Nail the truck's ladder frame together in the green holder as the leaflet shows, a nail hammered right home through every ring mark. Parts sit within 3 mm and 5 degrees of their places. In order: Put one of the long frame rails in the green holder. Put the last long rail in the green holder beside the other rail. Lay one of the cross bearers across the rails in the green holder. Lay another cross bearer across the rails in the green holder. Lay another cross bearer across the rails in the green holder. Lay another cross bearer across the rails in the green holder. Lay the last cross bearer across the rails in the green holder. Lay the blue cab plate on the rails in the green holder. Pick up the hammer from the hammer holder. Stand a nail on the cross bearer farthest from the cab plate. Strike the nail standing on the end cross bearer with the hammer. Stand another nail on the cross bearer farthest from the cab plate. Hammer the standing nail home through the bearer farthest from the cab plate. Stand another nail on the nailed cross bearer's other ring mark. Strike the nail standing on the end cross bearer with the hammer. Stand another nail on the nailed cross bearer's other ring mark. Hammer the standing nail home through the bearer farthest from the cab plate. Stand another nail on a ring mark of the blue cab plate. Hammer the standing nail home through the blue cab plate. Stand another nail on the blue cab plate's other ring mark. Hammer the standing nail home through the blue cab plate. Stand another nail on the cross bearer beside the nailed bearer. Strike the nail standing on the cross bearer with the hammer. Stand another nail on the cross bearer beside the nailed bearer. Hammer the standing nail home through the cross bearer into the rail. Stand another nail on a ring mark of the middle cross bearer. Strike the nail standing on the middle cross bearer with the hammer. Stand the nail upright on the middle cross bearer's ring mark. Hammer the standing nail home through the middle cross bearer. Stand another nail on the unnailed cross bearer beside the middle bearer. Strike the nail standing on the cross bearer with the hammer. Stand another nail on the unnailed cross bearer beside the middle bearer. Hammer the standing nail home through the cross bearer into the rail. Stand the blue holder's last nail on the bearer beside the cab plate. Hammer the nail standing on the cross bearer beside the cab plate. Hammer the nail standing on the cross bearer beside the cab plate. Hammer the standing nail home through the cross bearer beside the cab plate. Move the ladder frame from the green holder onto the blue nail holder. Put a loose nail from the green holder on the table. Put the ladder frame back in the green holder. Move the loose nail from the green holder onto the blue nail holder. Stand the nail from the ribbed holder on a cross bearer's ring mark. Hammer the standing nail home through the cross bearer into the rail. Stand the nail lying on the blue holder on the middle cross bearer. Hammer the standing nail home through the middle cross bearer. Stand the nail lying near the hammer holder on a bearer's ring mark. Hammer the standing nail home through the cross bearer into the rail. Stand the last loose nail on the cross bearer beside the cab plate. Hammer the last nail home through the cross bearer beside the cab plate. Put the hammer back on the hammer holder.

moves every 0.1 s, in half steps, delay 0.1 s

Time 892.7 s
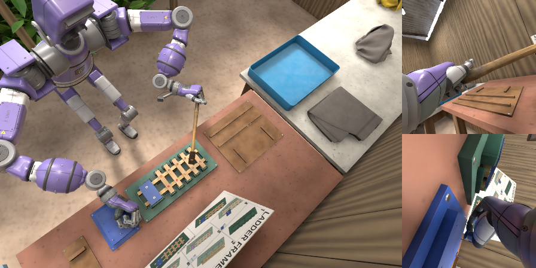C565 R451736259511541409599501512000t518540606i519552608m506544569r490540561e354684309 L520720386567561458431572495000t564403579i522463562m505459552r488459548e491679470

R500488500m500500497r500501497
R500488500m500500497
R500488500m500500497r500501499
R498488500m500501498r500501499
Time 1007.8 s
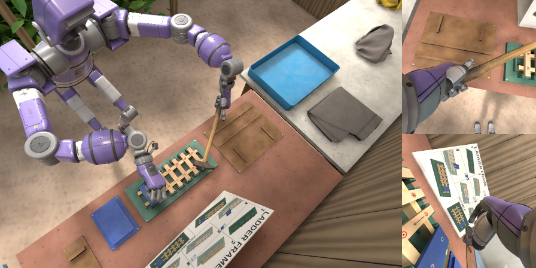C565 R474716284488573433567456440003t517533606i518560608m506543574r490540566e389686319 L526723385430571487429435528000t565403578i522461563m506459552r488460547e492676454

R503500512514530483500e532500518
R503498512512530481500e532502520 Le500494498
R503500512512530481500 L500498500
R503502512514528481500
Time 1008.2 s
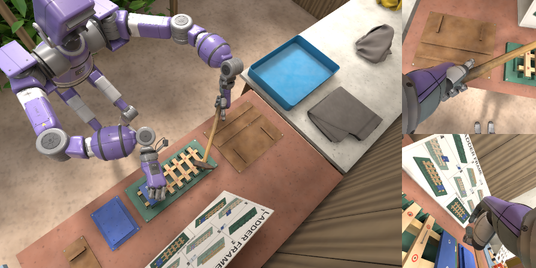C565 R474717287484581444545456423003t517533606i518560608m506543574r490540566e396686323 L527723385430571487429435528000t565403578i522461563m506459552r488460547e492676454

R503502512514528481500
R503500512514530481500
R502500514514528483500
R502502514514528483500
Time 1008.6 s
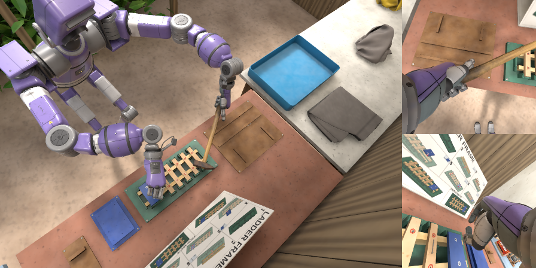C565 R475717290485589457521460411003t517533606i518560608m506543574r490540566e402687327 L526723385430571487429435528000t565403578i522461563m506459552r488460547e492676454

R501502512512530481500
R501502512512530481500
R501502512514528481500
R501500512514528481500
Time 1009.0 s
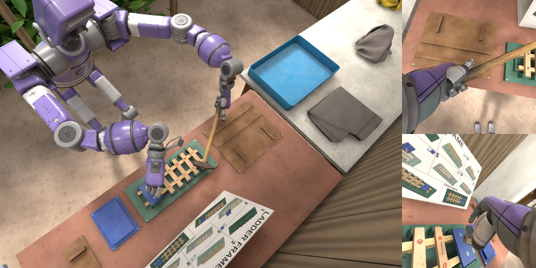C565 R475718294490595469496468405003t517533606i518560608m506543574r490540566e406688331 L526723385430571487429435528000t565403578i522461563m506459552r488460547e492676454

R502500514514528481500
R502502514512528481500
R501504512512530481500
R502504514514530481500
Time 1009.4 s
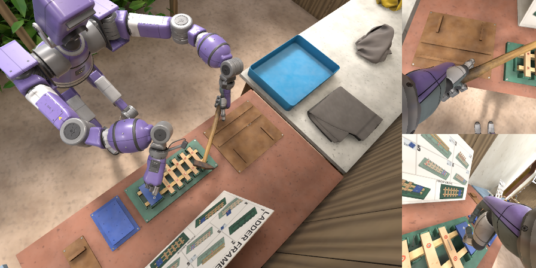C565 R476719297498598480472481406003t517533606i518560608m506543574r490540566e410688335 L526723385430571487429435528000t565403578i522461563m506459552r488460547e492676454

R502506516514528483500
R506514519514526483500e511494513
R510524519512526483500
R514528520507518489500
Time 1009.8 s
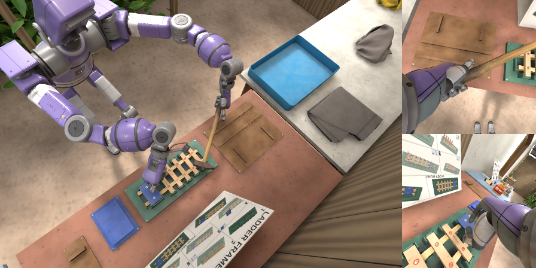C565 R477721301508599490451495413003t517533606i518560608m506543574r490540566e413687339 L526723385430571487429435528000t565403578i522461563m506459552r488460547e492676454

R516534518
R513524511
R506510505500500500500
hold
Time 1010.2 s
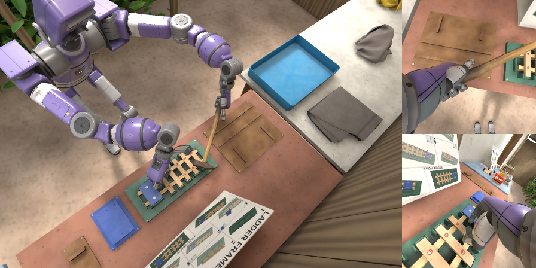C565 R480727304511599492446499416003t517533606i518560608m506543574r490540566e415689342 L527723385430571487429435528000t565403578i522461563m506459552r488460547e492676454

hold
hold
R498514498
R498528498502500498500
